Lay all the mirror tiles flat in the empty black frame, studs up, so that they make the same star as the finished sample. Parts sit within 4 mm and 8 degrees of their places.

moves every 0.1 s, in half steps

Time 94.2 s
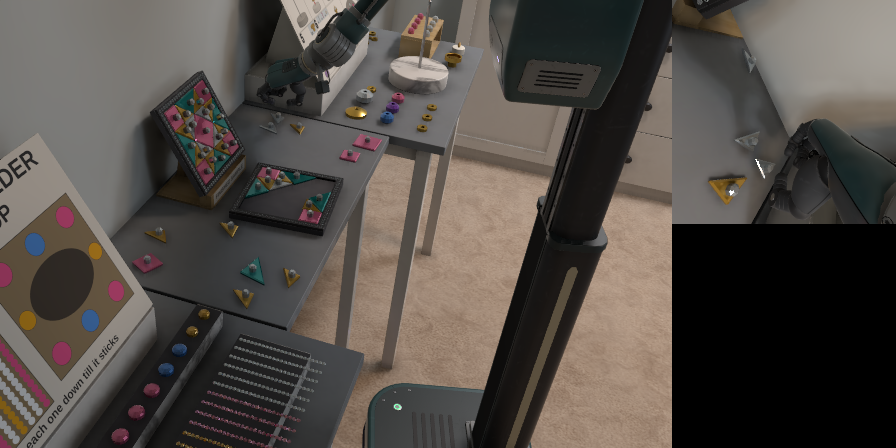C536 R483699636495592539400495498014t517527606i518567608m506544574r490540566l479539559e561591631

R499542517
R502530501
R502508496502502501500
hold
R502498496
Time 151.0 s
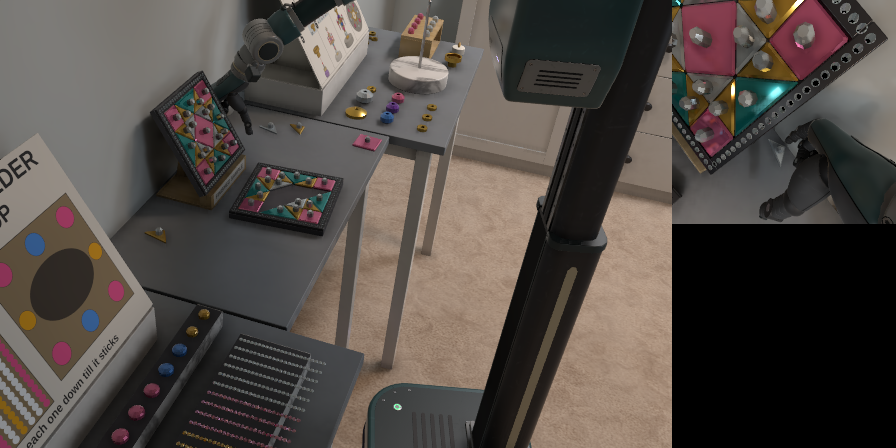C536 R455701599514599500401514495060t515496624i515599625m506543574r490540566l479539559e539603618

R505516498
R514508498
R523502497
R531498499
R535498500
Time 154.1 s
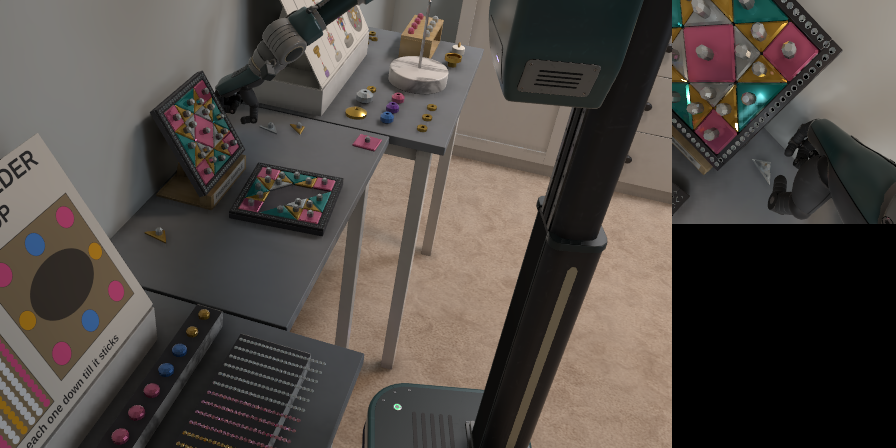C536 R459695600500600500400500506016t517524607i517567608m506543574r490540566l479539559e549602624

R494510499501506507500t500502500i500500499
R494520499501506507500i500499500
R499542497i500501500
R499556497
R501542498
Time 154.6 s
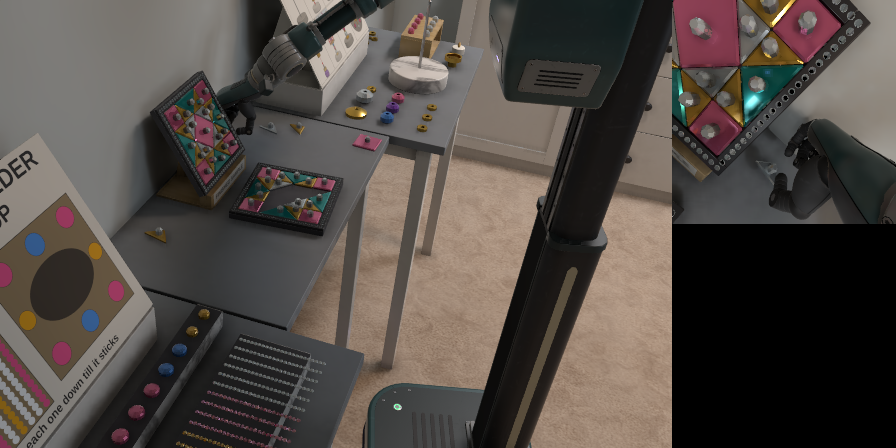C536 R457704600496600500401496510014t517527607i517567607m506543574r490540566l479539559e548609621

hold
R503498499501500503500
hold
hold
hold
hold
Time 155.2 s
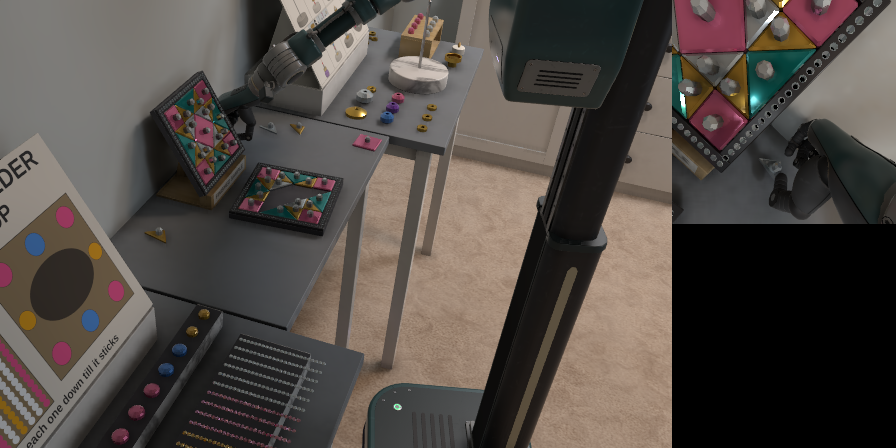C536 R457706600495600501401495510014t517527607i517567607m506543574r490540566l479539559e548610620

hold
R501498498
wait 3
R499512497t501505500i501496501
R498522495
R500522496i500495501
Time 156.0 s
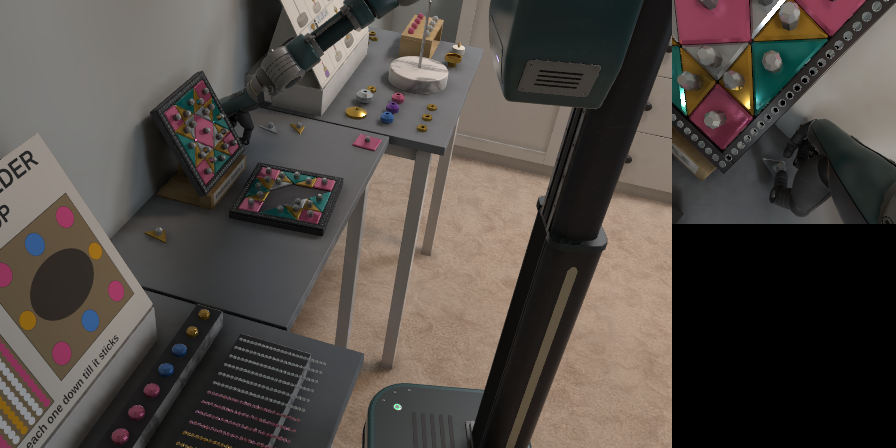C536 R457709599495600501401495509008t518531607i518564608m506543574r490540566l479539559e547612619

R501510498t500502500i500495500
R503504499i500494500
Rt500502500i501494500
Rt500503500i501494500
Rt500502500i500499500
Rt500501499i500498498r500500499
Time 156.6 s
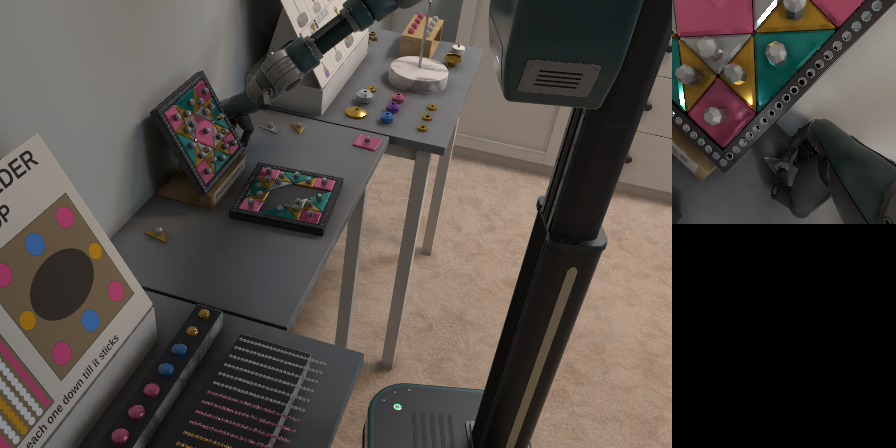C536 R457710599495600501401495510002t517533607i519557609m506543574r490540566l479539559e547613618

Rt501503498i501496497m500500497r500500497l500500498
hold
Rt501504498i501495498m500500497r500500497l501500497
Rm500500497r500500497
Rt500503498m500500497r500500497l501501498
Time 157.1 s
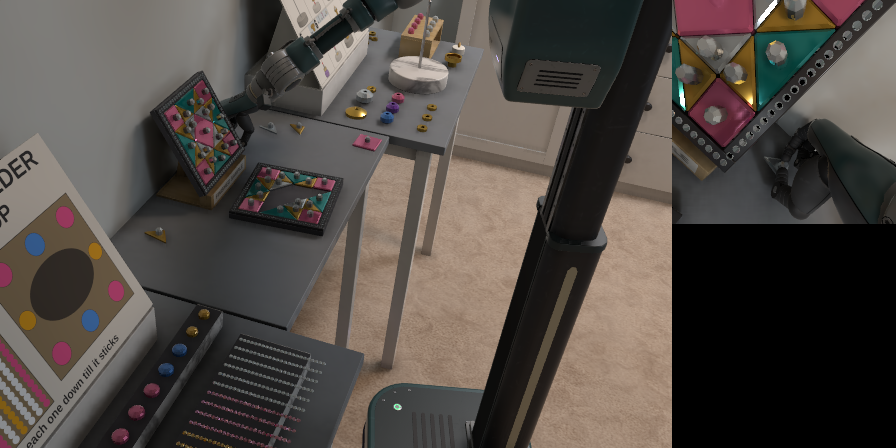C536 R457710599495600501401495510001t518534606i519557608m507544570r490540562l479539556e547613618

Rm500500497r500500497l500500498
hold
R503498497m500500497r500501498l500500498
R505498498
hold
